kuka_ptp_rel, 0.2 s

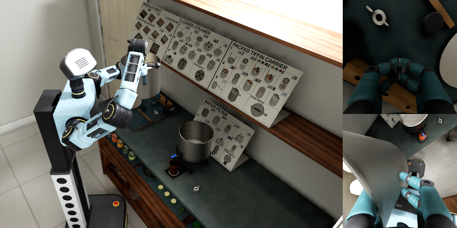R joints 130 19 -72 76 -51 108 -14, 365 -7 613, 1 29 -96, 0 -96 -29, 0, tips 19 -7 130, 19 6 130, -19 7 130, -19 -6 130. L joints 73 63 -109 41 -68 62 138, 445 616 52, 0 0 -100, -97 26 0, 0, tips 19 7 130, 19 -7 131, -19 -8 130, -19 6 131. Torso joints 812. Base. Camera 398 -1142 1317, 9 78 -62, 100 -7 5

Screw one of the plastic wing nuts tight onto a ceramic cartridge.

R: PTP_REL {A1 -0.05, A2 -0.02, A3 -0.03, A4 -0.11, A5 -0.04, A6 0.02, A7 -0.12}
L: PTP_REL {A1 2.72, A2 1.38, A3 0.68, A4 4.81, A5 0.26, A6 4.98, A7 2.26}
